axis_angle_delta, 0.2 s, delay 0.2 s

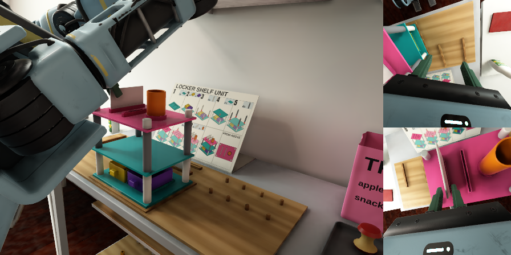R 383 9 289, 50 -1 -87, -3 -100 -1, 22. L 464 221 297, -1 0 -100, 48 87 -1, 70. Base. Camera -61 -621 417, 76 58 -29, 62 -78 5

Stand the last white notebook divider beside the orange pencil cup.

right position: 1.7 0.0 3.2; rotation: -0.02 0.00 1.00 2.5
left position: 0.0 0.0 0.0; rotation: 0.57 -0.05 0.82 0.1
base: 0.0 0.0 0.0
